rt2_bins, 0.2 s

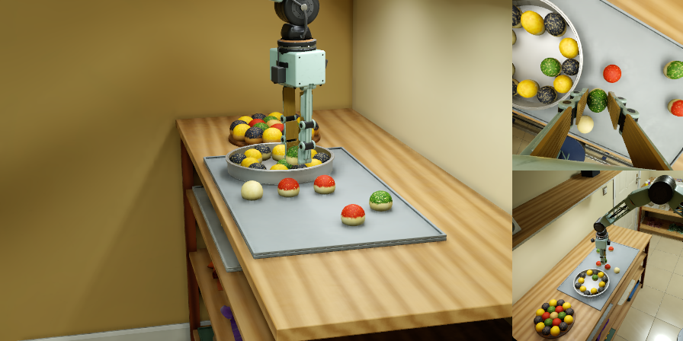R 975 67 112, 0 -1 -100, 32 -95 1, 45. Base. Camera 520 -1830 630, 18 94 -28, 98 -19 -2

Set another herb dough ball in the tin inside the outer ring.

0 131 167 128 127 127 149 191 128 128 128
